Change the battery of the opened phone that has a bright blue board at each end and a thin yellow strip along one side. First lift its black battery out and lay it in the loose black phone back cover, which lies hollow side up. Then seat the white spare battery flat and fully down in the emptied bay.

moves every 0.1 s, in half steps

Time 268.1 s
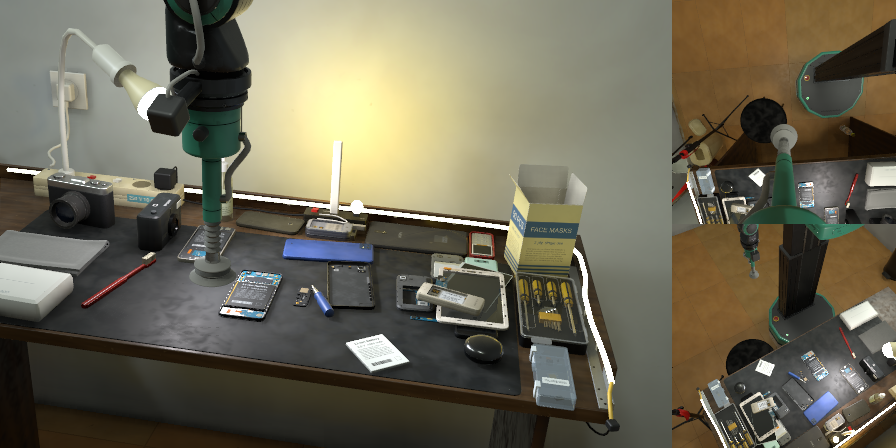C525 R475596414499600500401499517040e426465423

R500500503
R500500510
R499502523
R499506550500502500500
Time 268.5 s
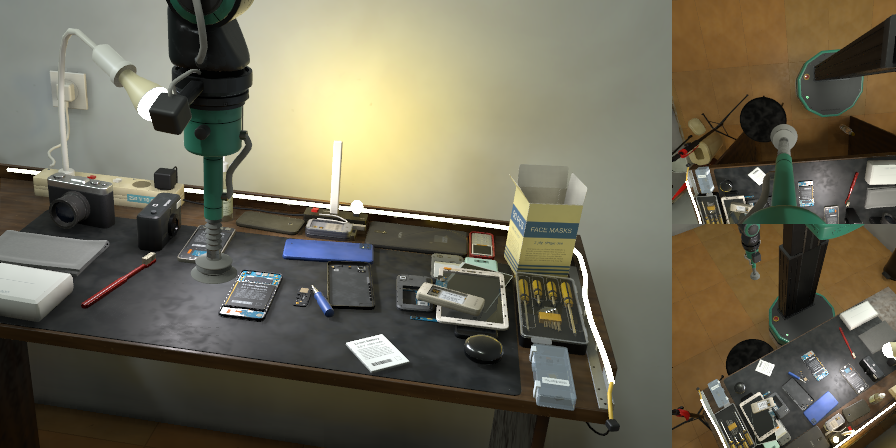C525 R475596417499600500401499517040e426465424

R498512577500504500500
R498514597500504500500
R497516610500506500500
R499516613502508499500
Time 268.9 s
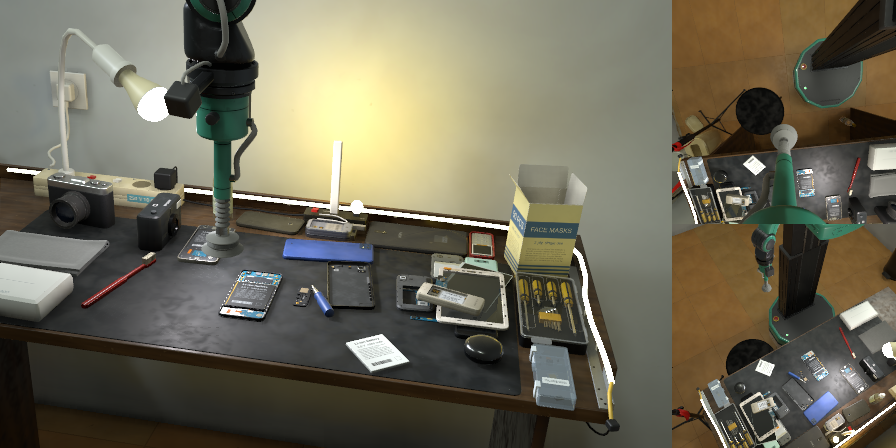C525 R474600439499600499402499521040e427466434

R499516613502508499500
R496516613502508499500
R496516613502508499500
R498518612503508500500
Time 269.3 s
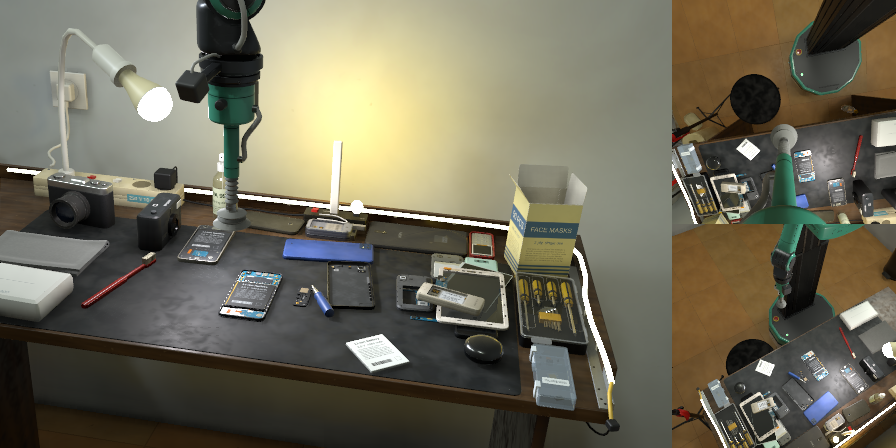C525 R474603460500600499403500526040e429470447

R498518612503510500500
R498516612502510499500
R499514613502508499500
R498516612503508500500
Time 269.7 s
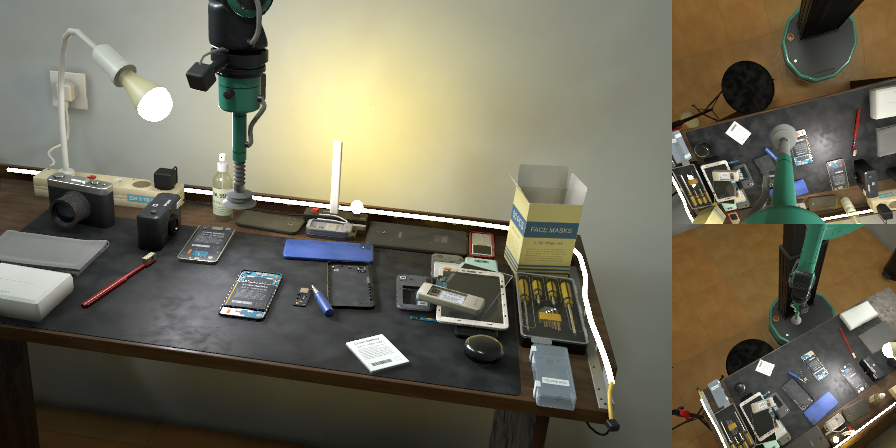C525 R474607488500600499406500533040e430476461

R498516612503508500500
R499516609502508499500
R497514607502506499500
R496512596503504500500
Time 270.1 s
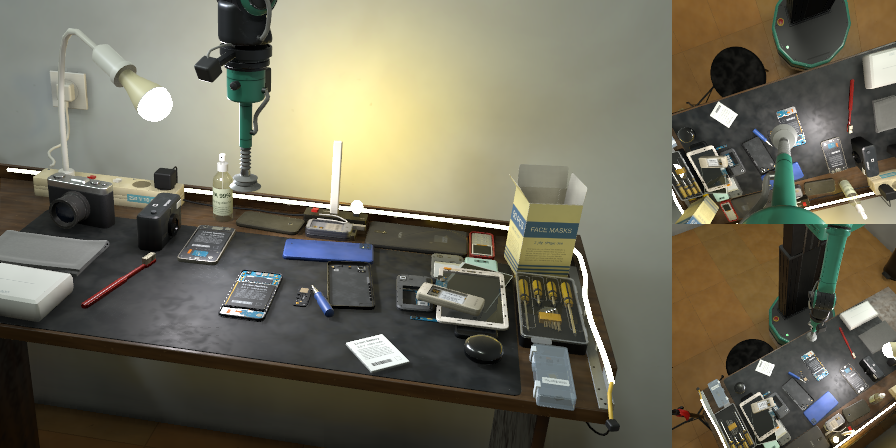C525 R473611512500600499408500538040e429485474

R498510577503504500500
R499508554
R500504534
R499500516
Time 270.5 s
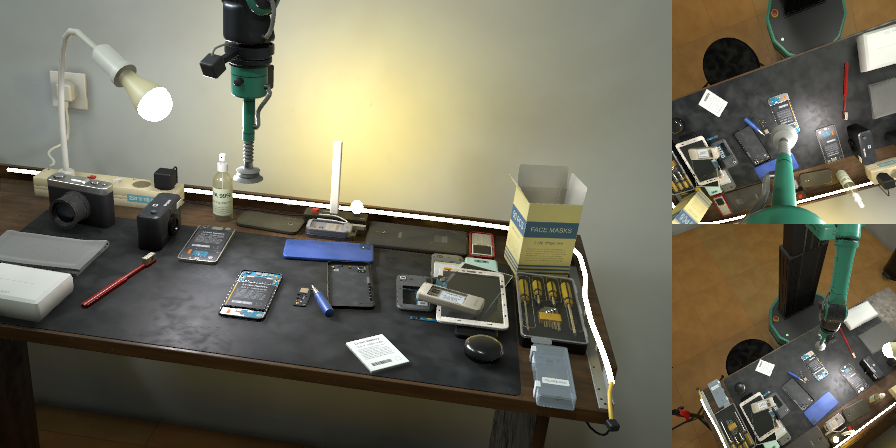C525 R473613522499600499408500540040e429492480

R498498504502500499500
R499500498
hold
hold
hold
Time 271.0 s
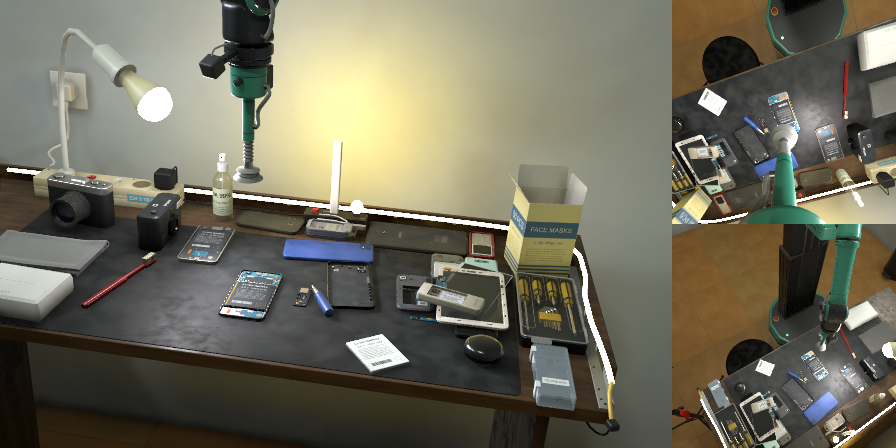C525 R473613523500600500408500540040e429492481

hold
R499496496
hold
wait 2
R499502498
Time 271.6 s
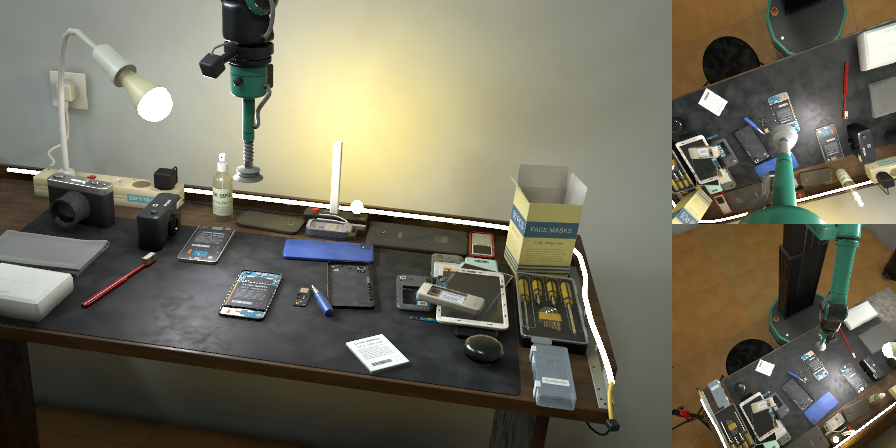C525 R473612522500600500408500540040e429492480

R499512498e500512500
R499524498e500526500
R499536498e500536500
R499544498e501542502
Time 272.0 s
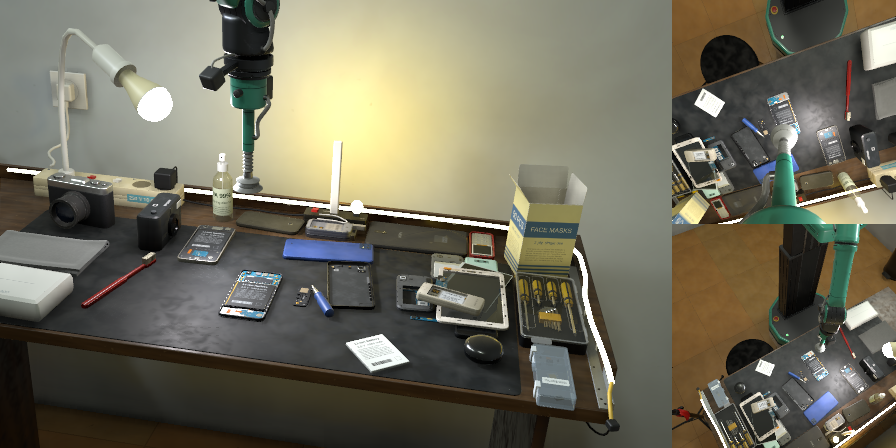C525 R473617522500600500408500540040e429497481

R499542498e501540502
R499534498e500536500
R502532499e499536498
R500538497e500538500
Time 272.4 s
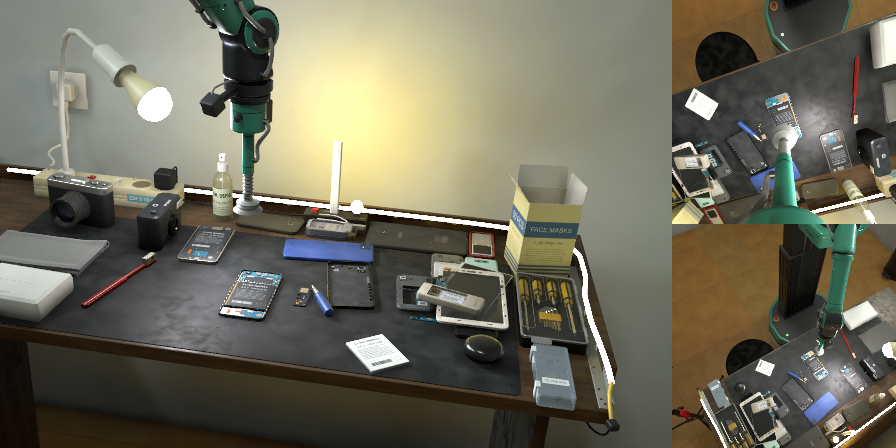C525 R473627522500600500408500540040e429506481

R499536498e500536500
R499534498e500534500
R499530498e499532498
R499532498e499534498
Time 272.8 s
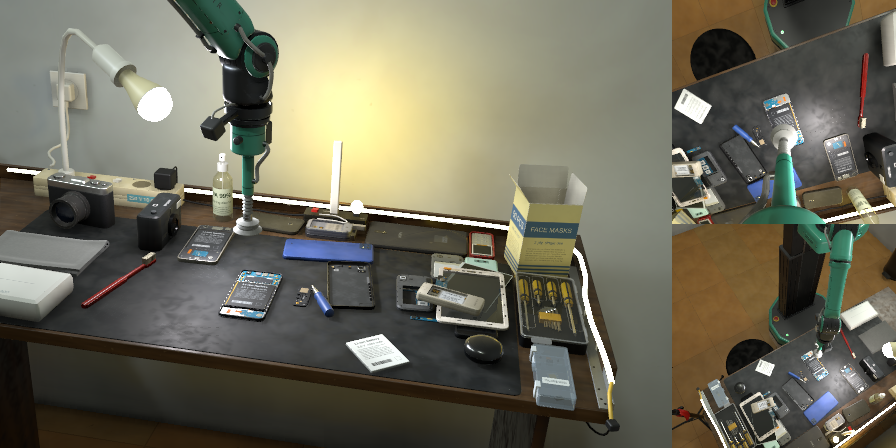C525 R473635522500600500408500540040e429514481

R499532498e499534498
R499536498e500536500
R499534498e500534500
R499532498e500534500
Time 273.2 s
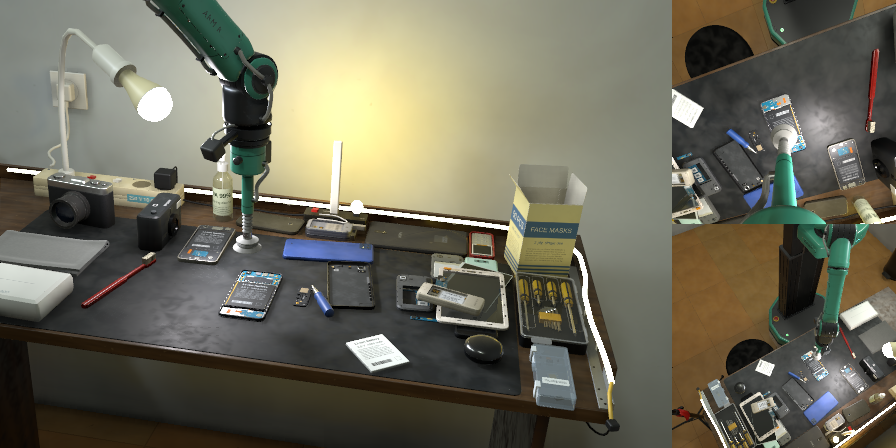C525 R473643522500600500408500540040e429521481

R499530498e499532498
R499532498e500534500
R500532497e500532500
R500528497e500530500
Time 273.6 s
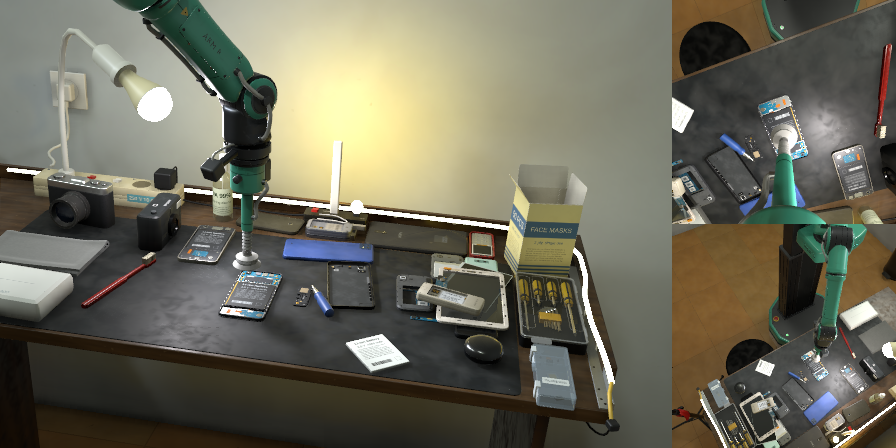C525 R473649522500600500408500540040e429529481

R499520498e498524497
R499508498e496514498
hold
hold
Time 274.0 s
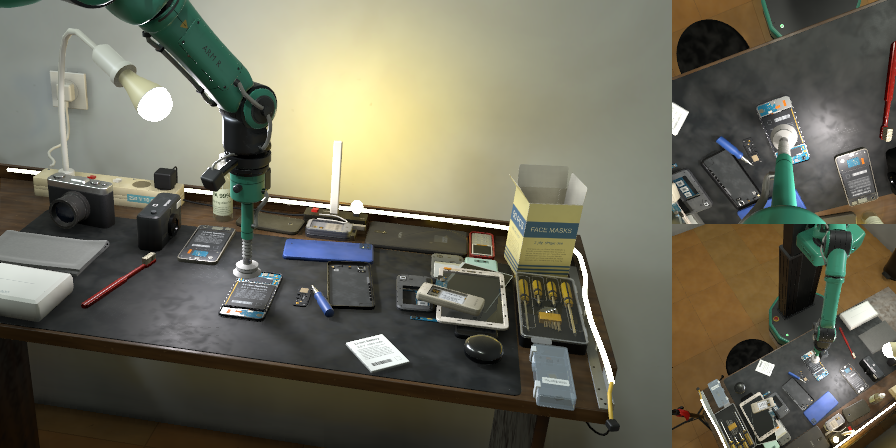C525 R473652522500600500408500540040e429532480

hold
hold
R498508497500500500460
R497518492
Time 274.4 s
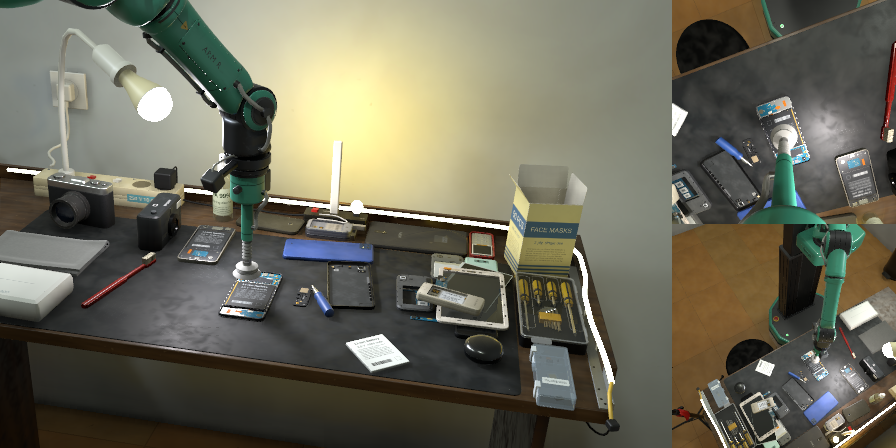C525 R473654522500600500408500540040e429532481

R496532491
R496538491
R497538492
R498530494
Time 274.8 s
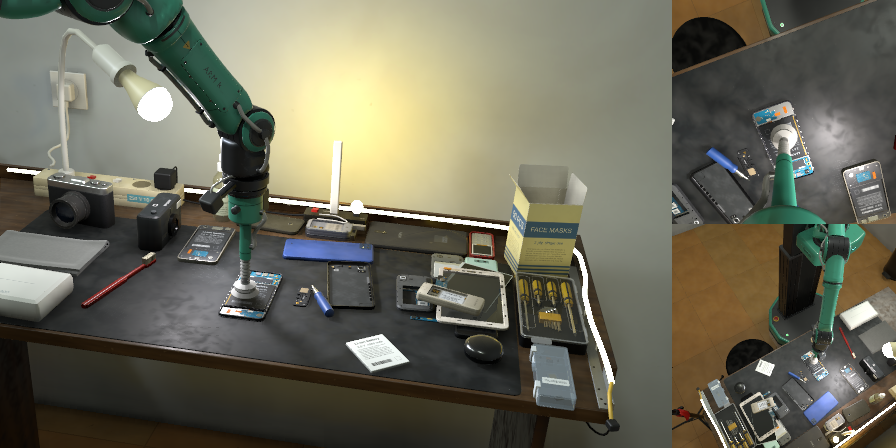C525 R472661520499600499408500540000e430537481

R498522497
R500510500502500499500
R500504500
hold
